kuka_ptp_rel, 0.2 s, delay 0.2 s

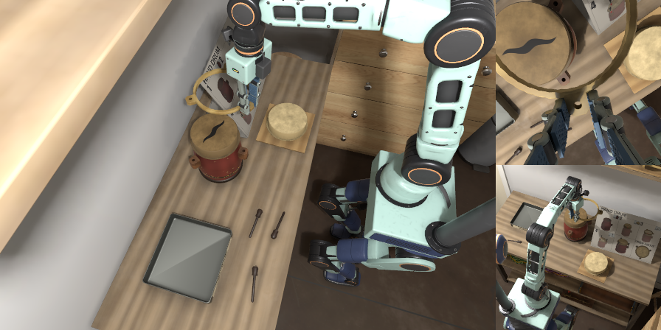R joints 6 14 4 86 -1 80 19, 503 -25 332, 1 0 -100, -36 -93 0, 25. Torso joints 280. Base. Camera 344 481 950, 15 -46 -88, -96 -28 -2

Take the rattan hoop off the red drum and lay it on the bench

PTP_REL {A1 3.24, A2 0.21, A3 -3.28, A4 3.41, A5 1.02, A6 -3.53, A7 3.51}
GRIP(0.0)
